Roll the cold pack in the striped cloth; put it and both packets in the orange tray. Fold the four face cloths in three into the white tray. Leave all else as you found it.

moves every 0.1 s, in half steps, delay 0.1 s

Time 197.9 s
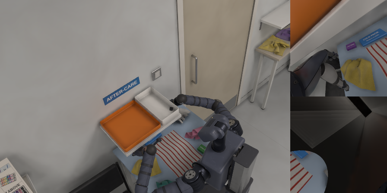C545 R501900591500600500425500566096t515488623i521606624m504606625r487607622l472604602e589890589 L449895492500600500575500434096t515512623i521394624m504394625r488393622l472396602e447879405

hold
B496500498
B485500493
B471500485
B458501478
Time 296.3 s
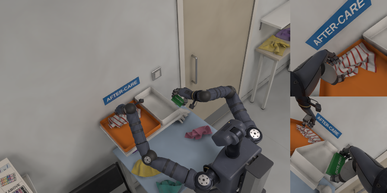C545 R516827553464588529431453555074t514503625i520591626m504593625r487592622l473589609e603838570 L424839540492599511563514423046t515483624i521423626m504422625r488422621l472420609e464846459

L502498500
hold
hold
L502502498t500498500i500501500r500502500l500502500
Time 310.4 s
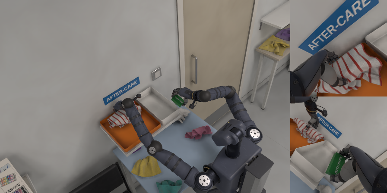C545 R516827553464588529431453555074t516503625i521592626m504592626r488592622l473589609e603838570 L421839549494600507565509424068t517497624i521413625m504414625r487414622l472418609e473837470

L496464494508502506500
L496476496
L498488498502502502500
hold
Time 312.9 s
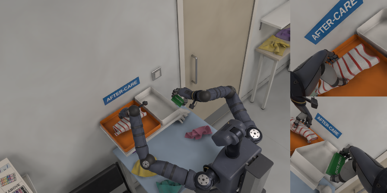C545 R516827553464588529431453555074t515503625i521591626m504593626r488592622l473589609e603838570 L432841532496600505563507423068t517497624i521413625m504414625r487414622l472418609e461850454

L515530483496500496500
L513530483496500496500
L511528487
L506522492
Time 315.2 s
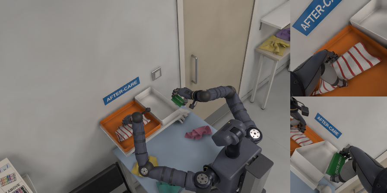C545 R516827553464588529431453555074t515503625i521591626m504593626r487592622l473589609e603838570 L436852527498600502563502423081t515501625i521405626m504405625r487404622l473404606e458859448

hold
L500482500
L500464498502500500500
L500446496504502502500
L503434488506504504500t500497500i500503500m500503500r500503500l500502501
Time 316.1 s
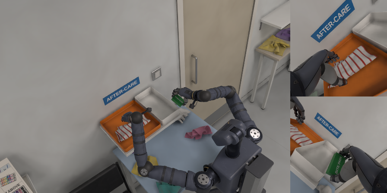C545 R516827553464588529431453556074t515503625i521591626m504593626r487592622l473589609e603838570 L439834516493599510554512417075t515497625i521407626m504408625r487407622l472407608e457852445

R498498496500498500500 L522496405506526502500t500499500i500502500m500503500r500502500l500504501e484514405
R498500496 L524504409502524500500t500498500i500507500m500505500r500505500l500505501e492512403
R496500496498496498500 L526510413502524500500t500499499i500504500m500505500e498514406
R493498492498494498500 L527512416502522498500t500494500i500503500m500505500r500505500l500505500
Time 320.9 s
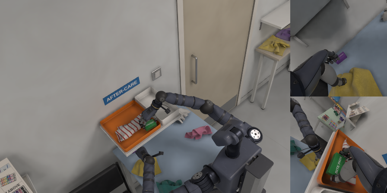C545 R465846522493600504414496450074t515503625i521591626m504593625r488592622l473589609e560831536 L445921513487596526543529415068t515495624i521412625m504411625r487411622l473412610e460886399

R502510500e502496498 L462510560492492497500t500502500i500498500m500498500r500498500l499495498
R502514498e504496504 L462510562490494495500
R500512500 L462512560490494493500t500502500l499495498
R500508500 L464512556488496495500m500499500r500499500
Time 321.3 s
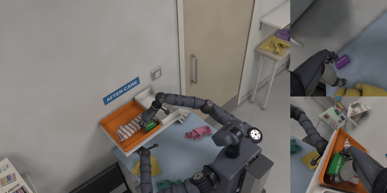C545 R465849522495600504414498450074t515503625i521591626m504593625r488592622l473589609e560830536 L436924526489597520549523416072t515496624i521410625m504410625r487409622l473411609e458891415

R502508500500500498500 L467516548488498495500i500499500
R502506500 L473514540490498493500
R500504500 L478512531490498495500e503490550
R500502500 L485508521494500498500
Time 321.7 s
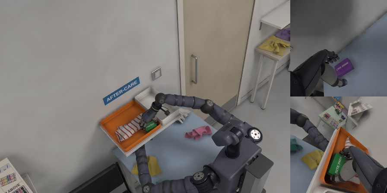C545 R465851522496600504414499450074t515503625i521591626m504593625r488592622l473589609e560831537 L429927536494599511552513415074t515497624i521409625m504409625r487408622l473411609e459891431

R502502500 L491504511496500498500
L498502504
hold
hold
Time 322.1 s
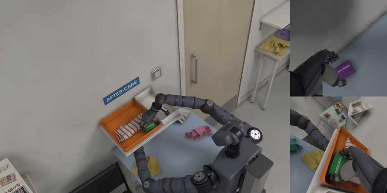C545 R465852522496600504414499450074t515503625i521591626m504593625r488592622l473589609e561831537 L427928539496600507552508415074t515497624i521409625m504409625r487408622l473411609e459890437

L500500500
hold
L500504502
Rt501526498i499483500 L500506502498498500500
L500510502496498498500
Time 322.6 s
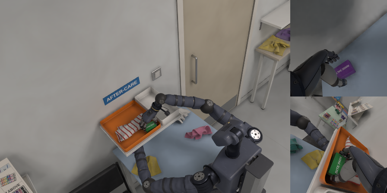C545 R465852522496600504414499450074t515503625i521591626m504593625r488592622l473589609e561831537 L427929539496600507552508415074t515497624i521409625m504409625r487408622l473411609e459890437

Rt501518500i499488500m500496500r501497500l500501500 L500514504494498498500
Rt500506500i500496500m500499500r500499500 L500516502494498498500
Rt500499500i500501500m500501500r500501500 L502514502496500498500
Rt499499500i500502500m500502500r500502500l500501499 L500514502498500498500
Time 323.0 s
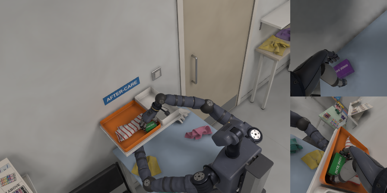C545 R465852522496600504414499450076t515502625i521592625m504593625r487592622l473589609e561831537 L427932540498600503554504416074t515497624i521409625m504409625r487408622l473411609e460891439

Rt500501500i500500501m500501500r500501500l500499500 L500514502498500498500
Rt500501500i500501500m500501500r500501500l500501500 L500514500
R500500500t500497501i500503500m500504500r500504500l500502500 L500514500498500500500
Rt500494500i500505500m500504500r500506500l500508497 L502510500
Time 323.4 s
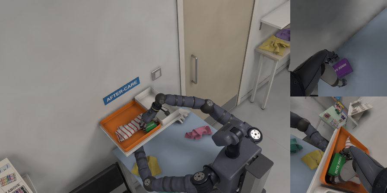C545 R465852522496600504414499450079t515500625i521594626m504595625r487594622l473590609e561831537 L427935540499600502554502416074t515497624i521409625m504409625r487408622l473411609e460892441

Ri500504500l500508497 L502506500
hold
Rl499503498
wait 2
Lt500491500i500509500m500509500r500508500l500507500
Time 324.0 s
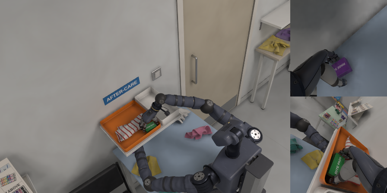C545 R465852522496600504414499450089t515495625i521599626m504598625r487599622l473596606e561831537 L427937540499600502554502416074t515497624i521409625m504409625r487408622l473411609e461892441

Lt500488500i500512500m500512500r500511500l500510500
Lt500488500i500512500m500512500r500511500l500510500
Lt500489500i500512500m500512500r500512500l499508500
Lt500491500i500505500m500505500r500505500l500504500
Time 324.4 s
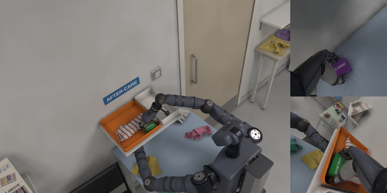C545 R465852522496600504414499450089t515495625i521599626m504598625r487599622l473596607e561831537 L427937540499600502554502416051t515487624i521420625m504420625r487419622l473421609e461892441

Lt501496500m500501500r500505500l500503500
Lt501481497i500508499m500503499r500503499
Lt503468491i500516496m500507497r500504499
Lt502464489i500519496m501509497r501505499
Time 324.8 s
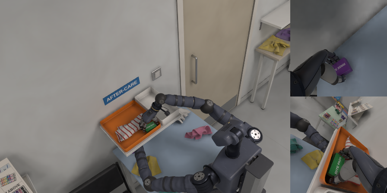C545 R465852522496600504414499450089t515495625i521599626m504598625r487599622l473596607e561831537 L427936540499600502554502416046t515484625i521424626m504423626r487424622l472425609e461892441

Lt502464489i499522495m501512497l500501500
Lt501466489i499522495l500504500
Lt500468491i499520496l500501500
Lt500471492i500518496m500510498r500504499l500501500
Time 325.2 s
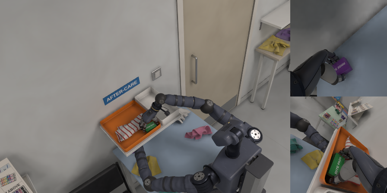C545 R465852522496600504414499450089t515495625i521599626m504598625r487599622l473596607e561831537 L427936540499600502554502416043t516482625i520424625m504424625r488425622l472427610e461892441

R500494500 L502494498502500500500t499474493i500516497m500509498
R502482500500500502500 L502482496504500502500t499477494i500514497m500508498r500503499l501501500
R502466498498502502500e505478486 L507468486510500507500t499478495
R506450498498506504500e507466482 L516454475515502509500t499479496i500513498m500507499r500502500
R510438499496510508500e516468495 L527452458519504511500t499478495l500500499
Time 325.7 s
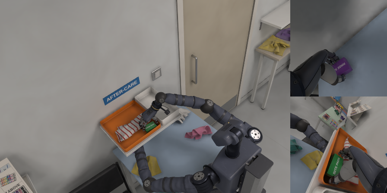C545 R465848522495600503413498450089t515495625i521599626m504598625r487599622l473596607e561829535 L428933539497600505554506416044t516483624i521425625m504425625r487425621l473426610e460892437

R518438503491516509500e531472518 L540458436523506513500t499476495
R525448510489522509500 L551466425519508511500
R531460514491524509500 L555470421512510507500t500476495i500514498m501508498r501503499l500502500
R541468519494524508500t500501500m500499500r500497500l500502499 L551472419506512502500
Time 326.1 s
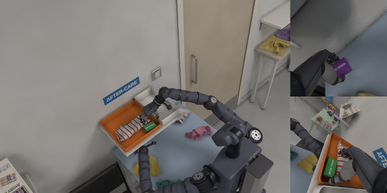C545 R469836523490599499408490461089t515495625i521599626m504598625r487599622l473596607e567822538 L436924527488597521549524416044t515483624i521424626m504424626r487424622l473426609e458891416

R551474523496524506500t500509501i500496500m500497500 L549476417502512500500
R558480526496526504500t500504500m500495500r500496500l500499500e576474541 L547478417500512498500
R566484532498526504500t500502499i500497499r500497500e582472537 L543478417500514498500
R572488535498526504500t500501499i500497499m500495500r500496500l499498501e584476533 L539474418500514498500t500477495i499512497m500507498r500502500
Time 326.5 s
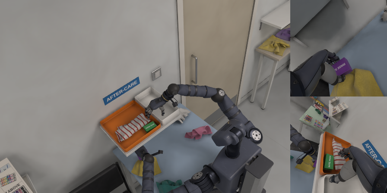C545 R479830528484599497403484480080t515501625i521595626m504595625r487596622l473594607e581817548 L447918510488596525541528413044t515484624i521425626m504425626r488424622l473427609e461883396

R574494537498526502500t500503500i500496500r500496500e582482529 L537466422498514498500
R576498539500524500500t500508501i500496501m500497500r500495500l499499500e581486523 L535456426496514498500
R582498541500524498500t500503500i500496500m500497500r500498500e585488521 L530446430494516498500t500475494
R588498542500524498500t500503500i500496500m500495500r500495500l500497501e587492518 L526438436492516497500t501474494i500514497m500508498r500503499
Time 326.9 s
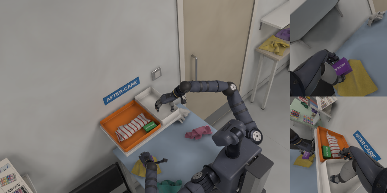C545 R494828536482598500402482499072t515504625i521591626m504591625r487591622l473591608e600813555 L455911493491596525532527409044t515484624i521425625m504425625r488424622l473428609e467868378

R589500544500524500500t500502499i500496500e587496514 L520430443490514497500t501473494
R587504544500524500500t500503500i500495500m500495500r500495500l500496501e585502511 L513424453492514497500
R587510544500524498500t500504500r500497500e584506509 L504418462494514498500
R586518541500524498500t500504500i500496500m500496500r500496500l500496500e582510507 L498410470494510498500
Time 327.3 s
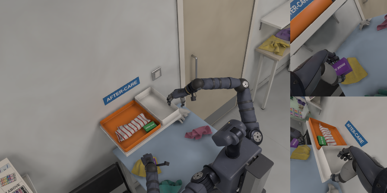C545 R513829546482598503403482517063t515508624i521585626m504585625r487586622l473588610e619812559 L461896480495598520522521405044t515484624i521425625m504425625r488424621l473428609e476855367

R582524539500524498500t500501500i500499500m500499500e580516505 L498404476494508498500e498510502
R576530537500522498500t500509500i500495500m500497500r500497500l500497499e572522503 L497402486e481524517
R570536536500520498500t500503500i500497500e564526504 L496402496
R562542534498518496500t500504500i500497500r500498500l500499500e558528504 L496402502
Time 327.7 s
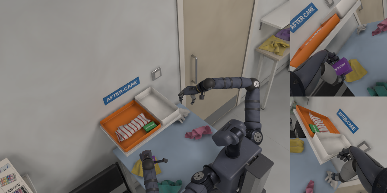C545 R531834555483598506408482534055t515512625i521581625m504582625r487582622l473583609e637816560 L461877474496598517516518403044t515484624i521425625m504425625r487424621l473428609e476856367

R556550534498516496500t500510498i500494499m500495499e550530503 L496400504500498498500
R548556529498514496500t500499500i501500500m500499500e546532505 L496402506500496498500
R542562527498512494500t500497500i500502500e538532504 L493406510500494500500
R539568522498512494500e534532504 L487412523500490500500e450494619
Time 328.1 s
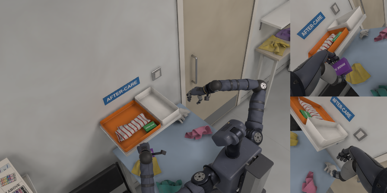C545 R544844562486599507412484546042t515520624i521576625m504578625r487580622l473582609e649823561 L460856475497598518518518403044t515484624i521425625m504425625r487424621l473428609e464864383

R535574520496514496500 L477414545498484500500e460470626
R529576516496514496500 L470424562498482500500
R523574513498512496500 L465448572500482500500
R519568511498512496500 L459472574500482500500
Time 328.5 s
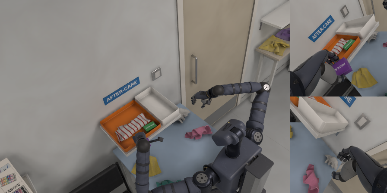C545 R551860566490599506417488555049t515515624i521579625m504579625r487580622l473582609e656830563 L455837483496598517528517406044t515484624i521425625m504425625r487424621l473428609e455860408

R516562507498512496500 L455486577498482502500
R514556505498512496500 L453492583498482502500
R514552507498510498500 L452496589498482500500
R512552507496510498500 L450498591498482500500
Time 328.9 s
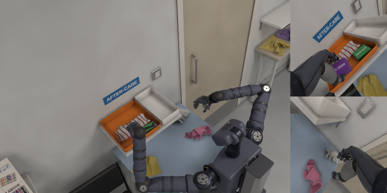C545 R555874568494600505422492562049t515515624i521579625m504579625r487580622l473582609e658835564 L446833499494599515540516410044t515484624i521425625m504425625r487424621l473428609e454854425

R510550505496510496500 L448498589498484500500
R508548504498510496500e496506502 L448502589498486500500
R506548502496510496500 L446508589496486500500e524470568
R504546502496508496500 L446514589496486500500
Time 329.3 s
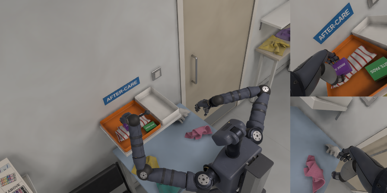C545 R558885570496600504427495568049t515515624i521579625m504579625r487580622l473582609e658838565 L435833518494599512551513415044t515484624i521425625m504425625r487424621l473428609e457849441

R504546504496508496500 L448518589496486500500
R502544504496508498500 L453528581496488498500
R502542502498508498500 L460534568494490498500
R500536500498510498500 L467542550494492498500
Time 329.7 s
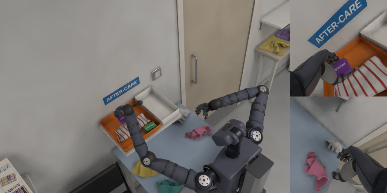C545 R558895570499600501431499573049t515515624i521579625m504579625r487580622l473582609e656840567 L424837536496600507559508420044t515484624i521425625m504425625r487424621l473428609e464842457

R500530498500510500500 L478550537494494498500
R500524498500508500500 L485550523494496498500
R500516498 L493544510
R500510500500502500500 L498532502
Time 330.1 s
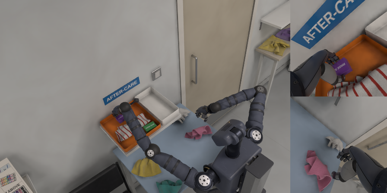C545 R558903570500600500436500577049t515515624i521579625m504579625r487580622l473582609e653842568 L419847544499600502563502422044t515484624i521425625m504425625r487424621l473428609e469841466

L498520498500500500500
L500510498
R502500500
hold
